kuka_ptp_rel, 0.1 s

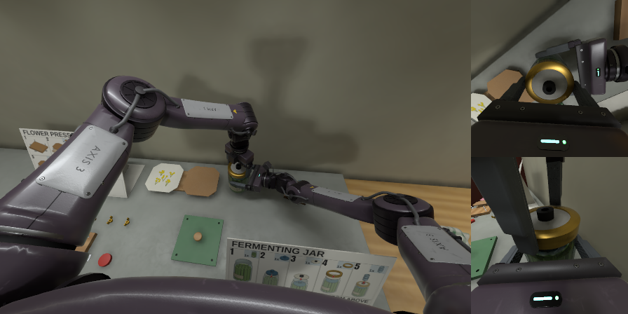R joints 55 25 -107 60 17 32 -115, 567 40 937, 29 92 -25, 95 -30 0, 95. L joints 96 1 -128 63 -58 21 -62, 565 37 990, 0 1 -100, -62 -79 0, 93. Torso joints 885. Base. Head 6 50. Camera 133 7 1591, 63 6 -77, 10 -100 0

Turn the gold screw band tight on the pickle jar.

R: PTP_REL {A1 0.10, A2 0.10, A3 -0.02, A4 0.20, A5 -0.04, A6 -0.08, A7 0.02}
R: GRIP(85.6)
L: PTP_REL {A1 0.13, A2 0.33, A3 0.03, A4 0.26, A5 0.36, A6 0.15, A7 -11.29}
L: GRIP(87.2)
SET_torso({t1 -0.8})
